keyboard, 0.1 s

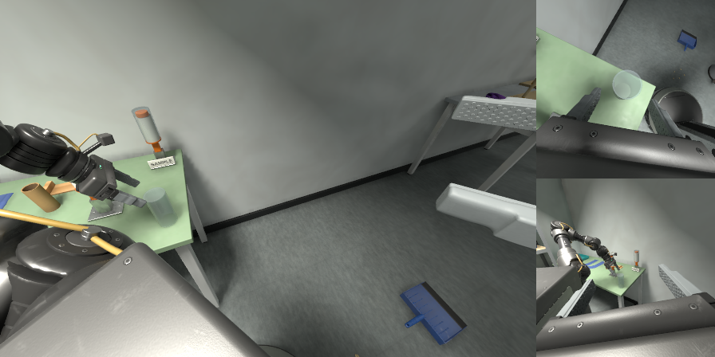R 157 84 130, -82 7 57, 56 -17 81, 110. L -359 384 375, 42 86 30, 58 0 -81, 83. Camera 536, 0 66 75, 100 0 0

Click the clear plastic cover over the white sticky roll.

L> d2 f3 w1
